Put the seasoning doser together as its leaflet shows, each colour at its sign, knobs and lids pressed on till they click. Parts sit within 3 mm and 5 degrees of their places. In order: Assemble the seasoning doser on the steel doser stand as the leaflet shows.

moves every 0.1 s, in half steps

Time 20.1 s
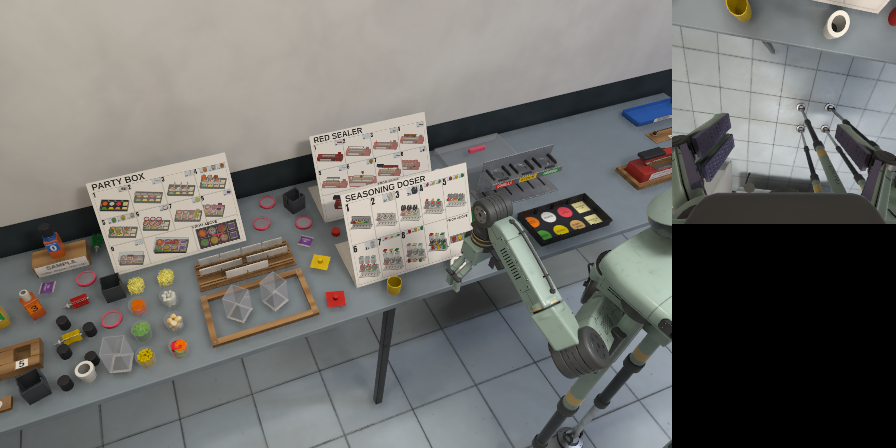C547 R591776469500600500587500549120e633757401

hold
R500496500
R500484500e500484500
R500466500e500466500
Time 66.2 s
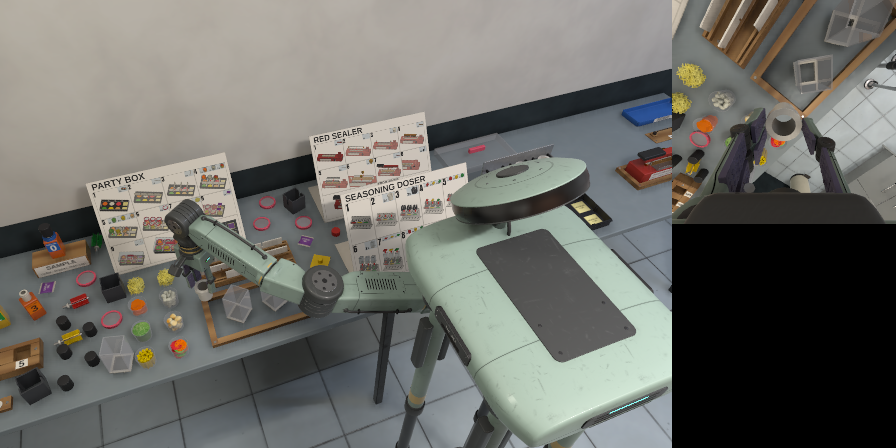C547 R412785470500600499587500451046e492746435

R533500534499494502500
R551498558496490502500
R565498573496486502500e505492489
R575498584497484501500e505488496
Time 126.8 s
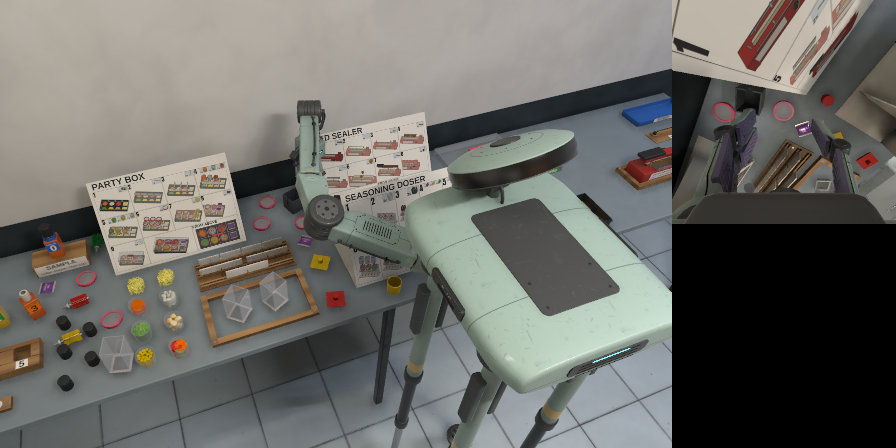C547 R478787580499600498577499436070e493746494

R422564555504526500500e504536554
R439568554503524499500
R450568547503520499500
R471554532504512500500
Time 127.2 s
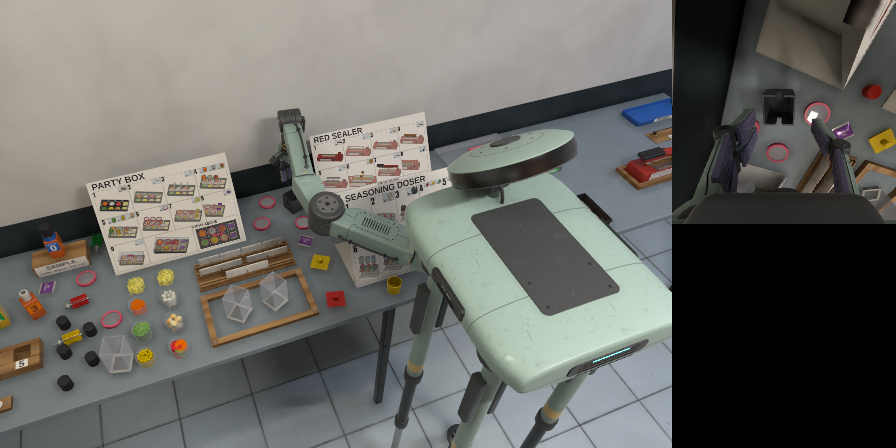C547 R466801590501600499566499425070e494754505

R488538516
R498518508
hold
R502500501
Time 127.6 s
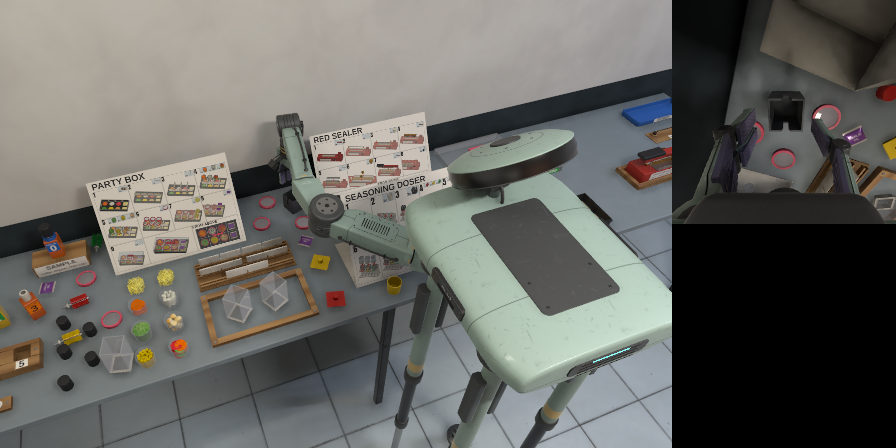C547 R465804591500600500565500424070e494757507

hold
R500500500
R501500503500502500500
hold
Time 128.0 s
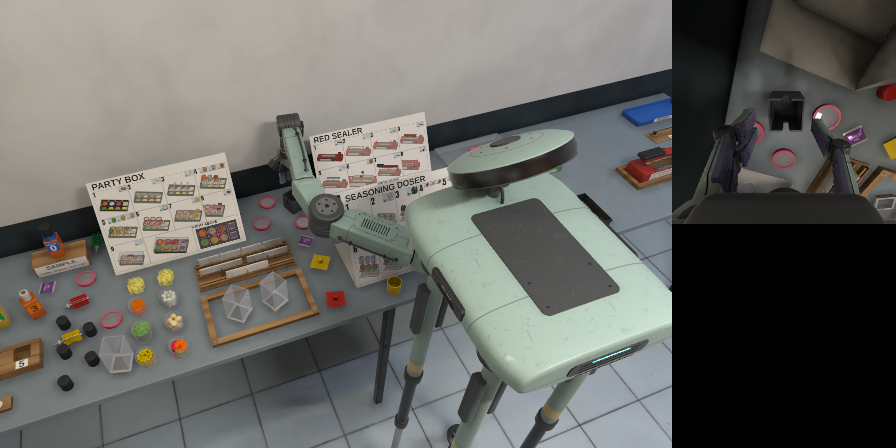C547 R465804591500600501564501424070e494757506

R500500500
R501504498
R501520498
R502538497498500499500
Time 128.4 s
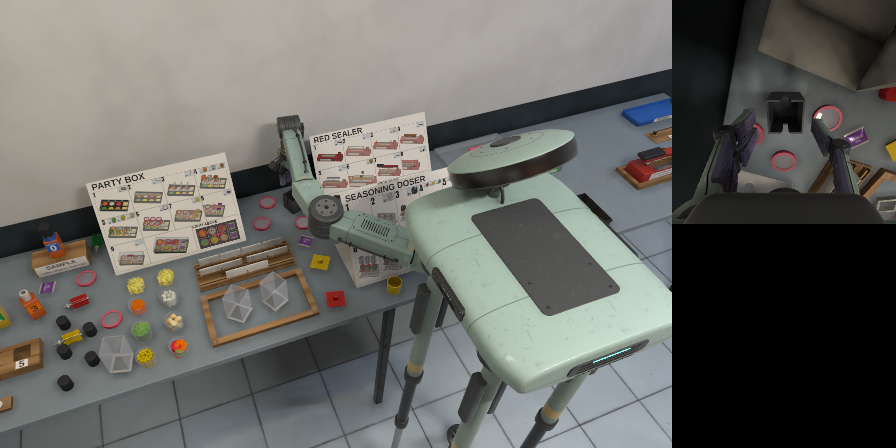C547 R465807591500600500564500424070e494758506

R500548496e496518495
R501548498e496518495
R500540500e498514496
R500530500e497514501
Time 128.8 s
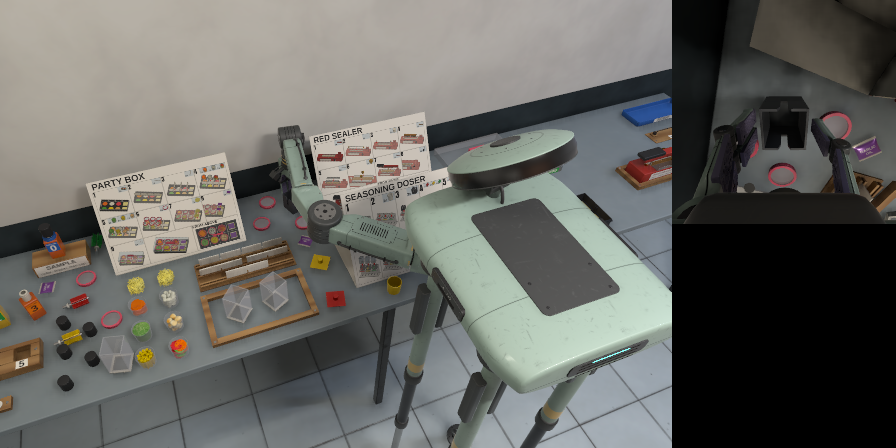C547 R465817591500600500564500424070e493762505

R498516499
hold
R500500500
R500500500500500500483
hold
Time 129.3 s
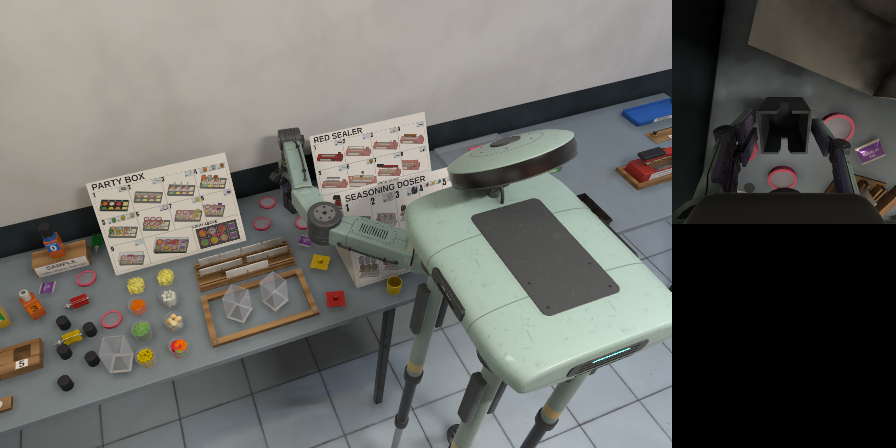C547 R465818590500600500564500424070e493763505

hold
hold
hold
hold
R500496500
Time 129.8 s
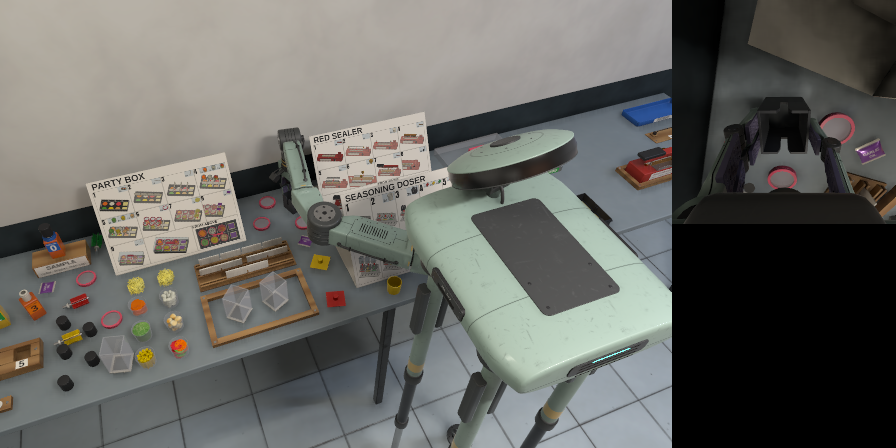C547 R465818590500600500564500424056e493763505

R500478500500500500497
R500456500
R502436501
R504424498500498500500
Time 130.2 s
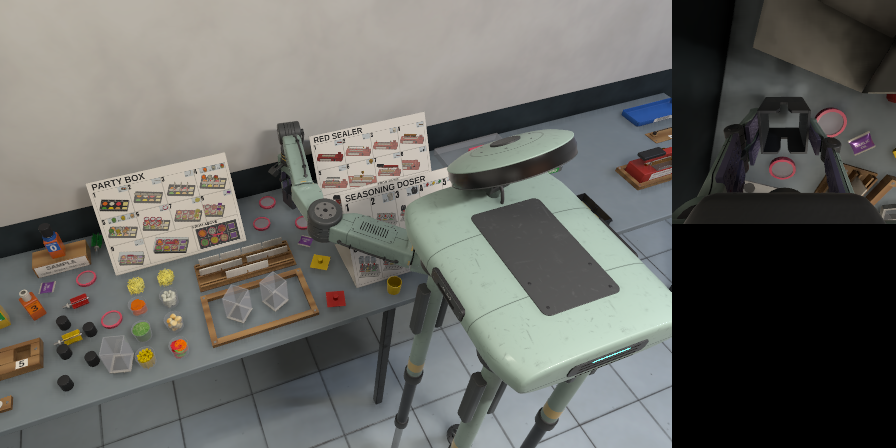C547 R465810590500600500564500424056e494760505

R513408489500496500500e505450491
R522396479500494500500e503442483
R532394470500490500500e503444476
R536398468498488499500e506448475
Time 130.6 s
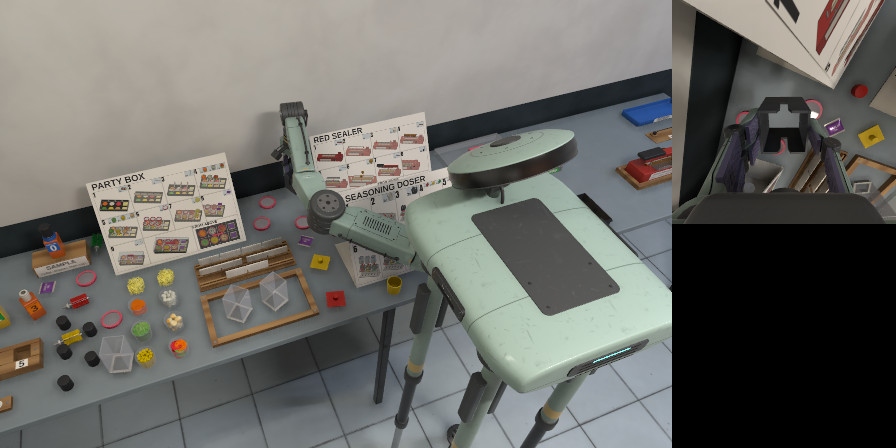C547 R469789587500600500568500427056e494749502

R537408466498488499500e506452475
R533418469498490499500e507460474
R527438474500492500500e504470482
R517462484e503482490
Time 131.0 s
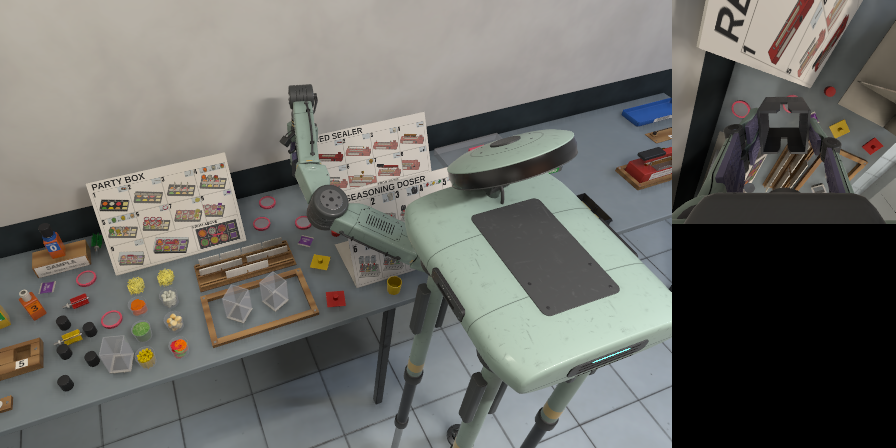C547 R477771580499600500573501432056e496740497

R506486494498498499500e503492499
R501496498
hold
hold
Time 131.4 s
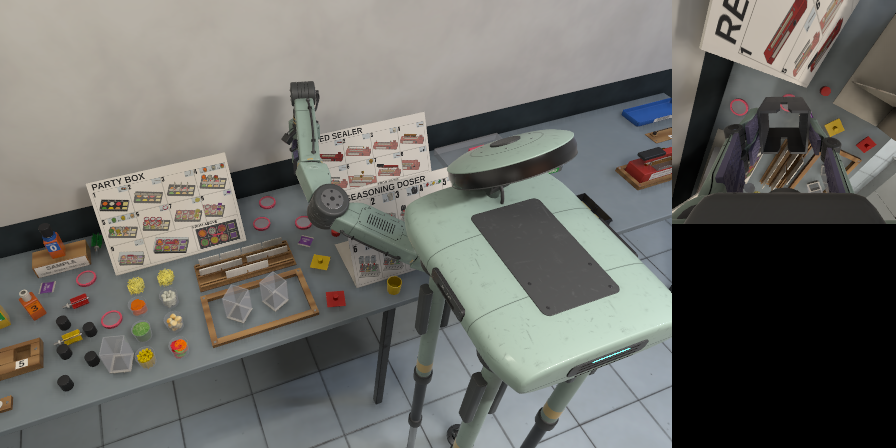C547 R477770579500600500574500433056e496739497

B499498500
B497492500
B493483500
B490473500
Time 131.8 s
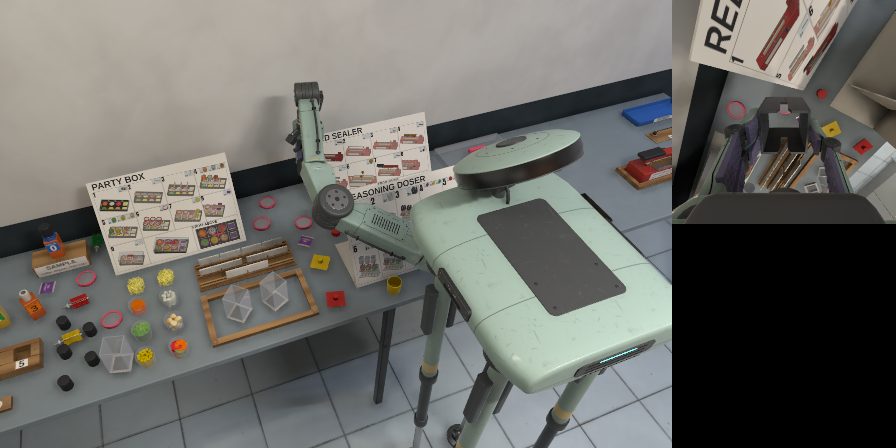C547 R482770579500600500574500433056e499739497

B487467500
B486464499
B486464499
B487466500
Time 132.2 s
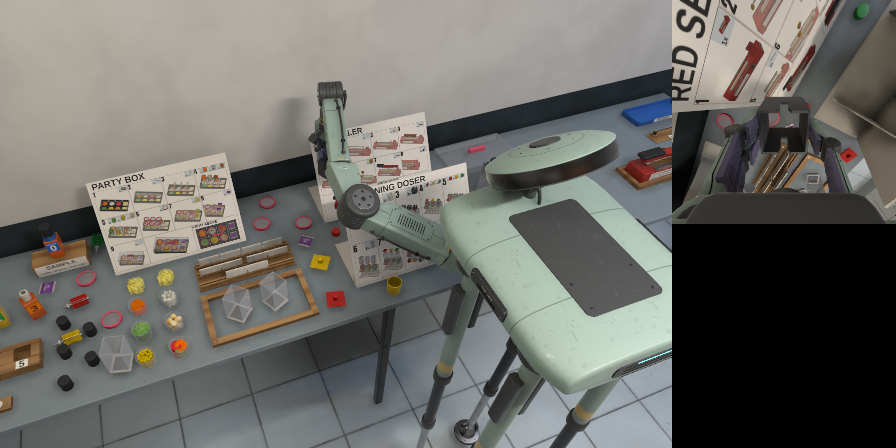C547 R499770579500600500574500432056e515739497

B488471500
B491479500
B495488500
hold
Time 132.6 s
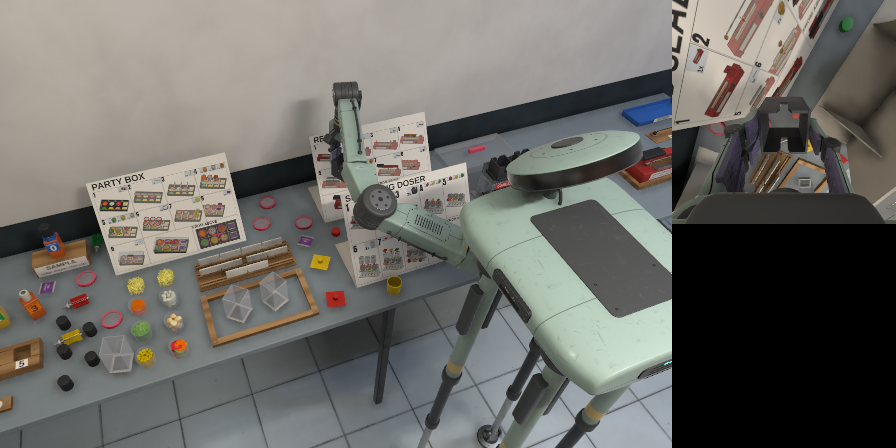C547 R508769579500600500574500433056e526739496

hold
hold
hold
hold
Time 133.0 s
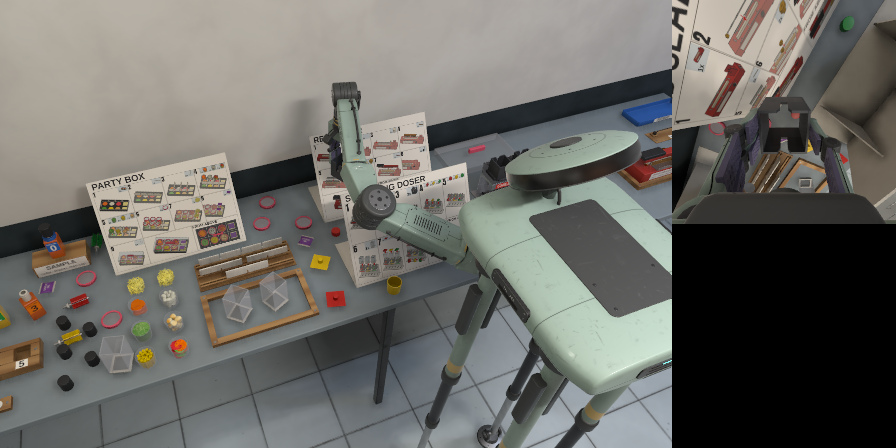C547 R507770579500600500574500433056e526739496

hold
hold
R521498504500496500500
R547498507500492500500
R576496513499488502500
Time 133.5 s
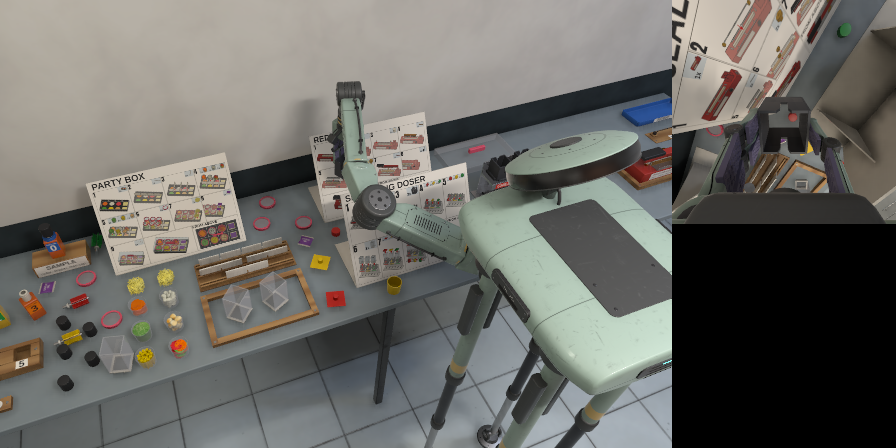C547 R512769580500600500576500435056e526739496

R595496518499486502500e508486510
R608494519498484499500e511482516
R610494520498482499500e514482523
R607494520500482500500e516484528
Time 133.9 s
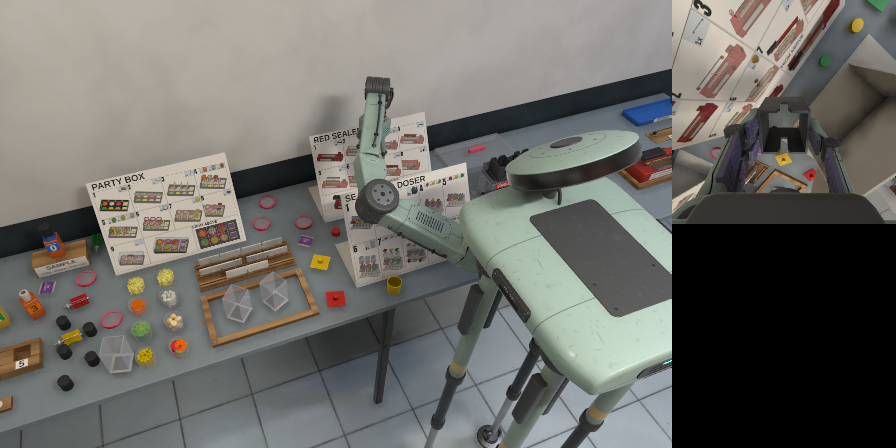C547 R533768584499600499583500444056e528736499

R610496520500482500500e518482532
R608496519498482499500e520482536
R610496520498480499500e524482541
R606496518498480499500e527480540
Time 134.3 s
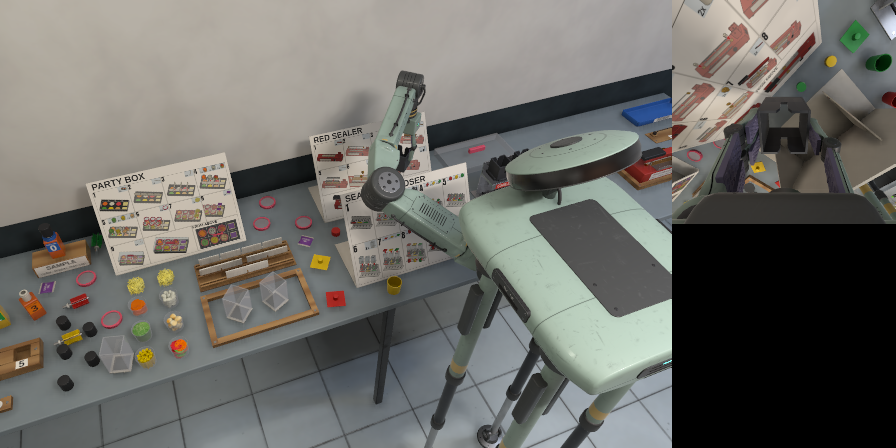C547 R556768589498600498590500456056e532732507

R606496518501478498500e531480542
R608496519501478498500e534480544
R610498520501476498500e539480547
R608498519501476498500
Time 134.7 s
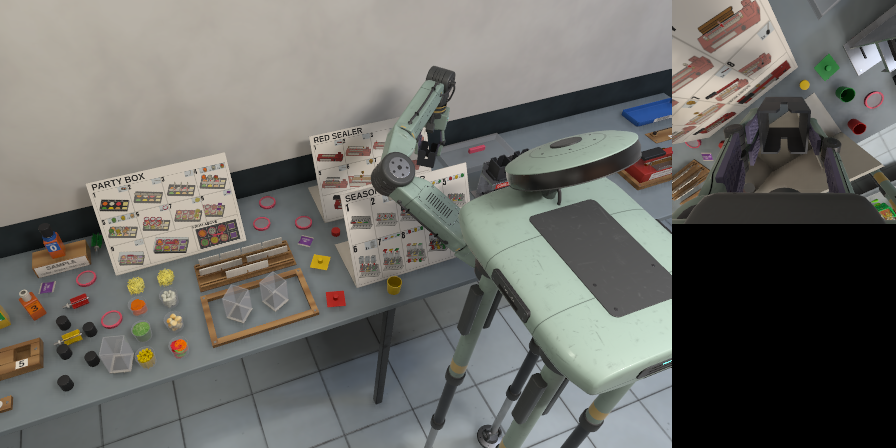C547 R579767593499600498596500472056e539727517

R606498518501474498500e537504558
R609498517501472498500e543504561
R611500518501472498500e549498558
R608498519503472499500e551508562
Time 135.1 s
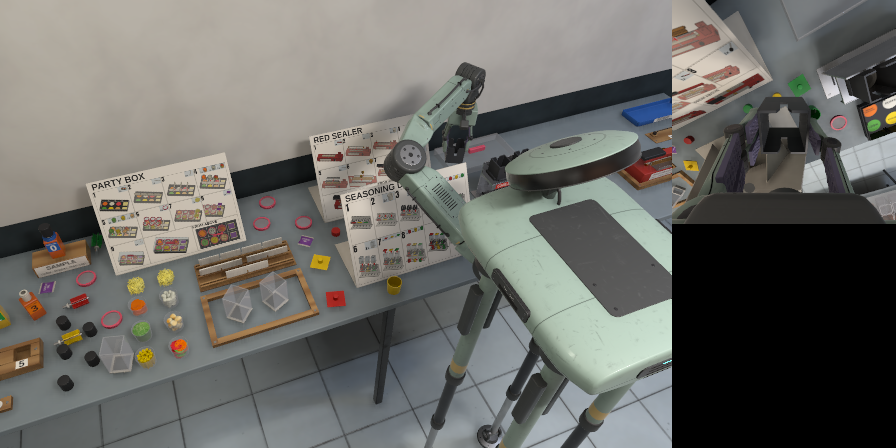C547 R602767597500600498600500491056e548727529

R611498518503472499500
R605502519503474499500
R610502520503476499500
R606500518503478499500e571510552
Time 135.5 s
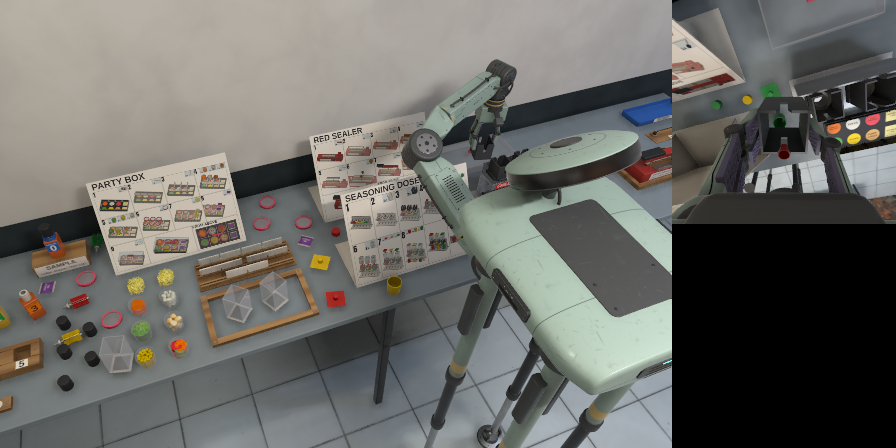C547 R625767602500600499599501511056e562727541

R608502519503478499500e576514553
R605506519501480498500e581506544
R610506520501484498500e589500538
R608506519503486499500e592502533
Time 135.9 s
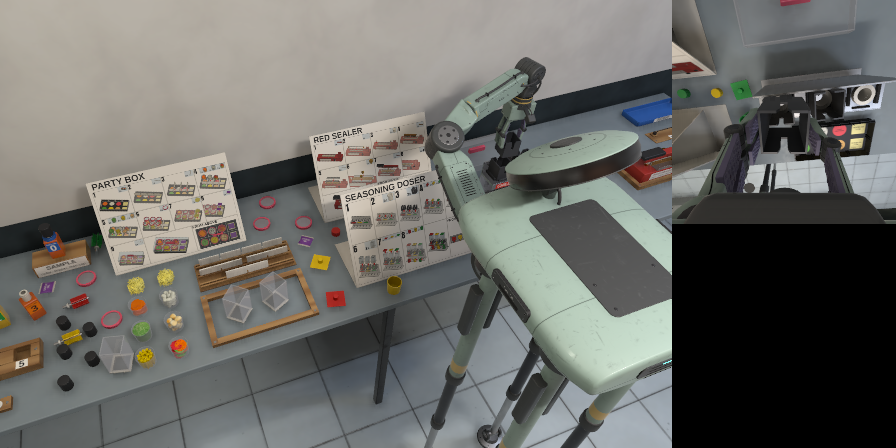C547 R648768606500600499597500525056e580729552

R610506520503488499500e597504529
R607510520501492498500e599508525
R609514521501494498500e604512521
R600524523500496500500e603520516
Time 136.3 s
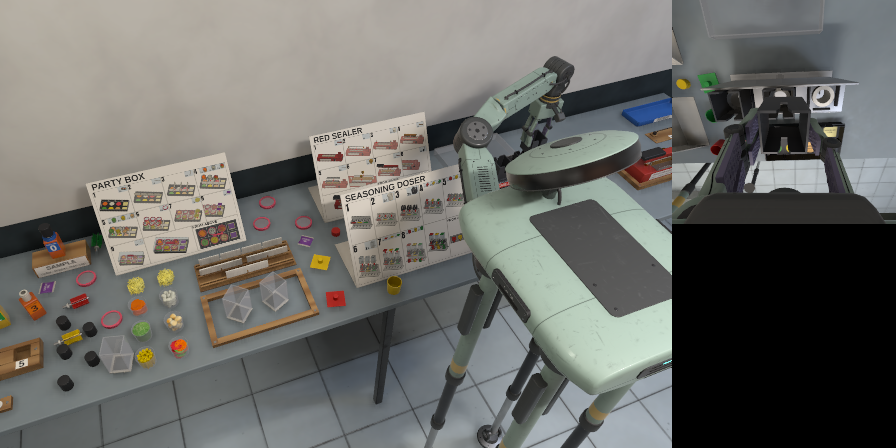C547 R671770611500600499595500532056e601730558

R596536528500496500500e604528509
R577552531503496499500
R553562528
R524552522501498498500
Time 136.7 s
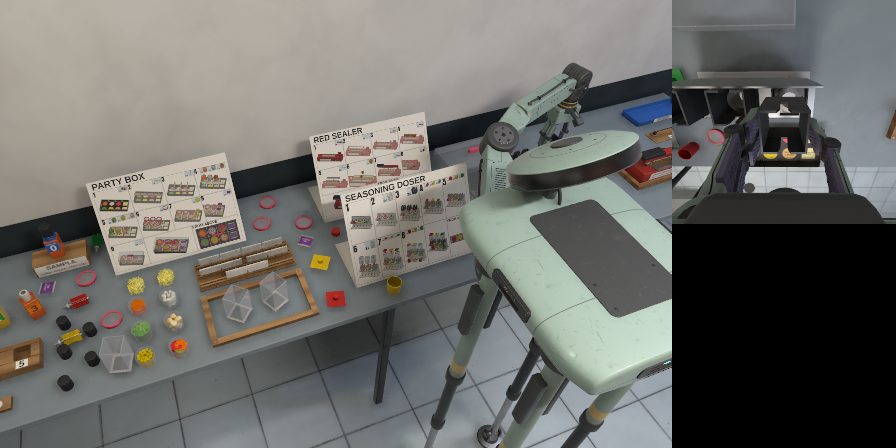C547 R687780617499600499594501535056e620737560

R508536514
R500518507
hold
hold
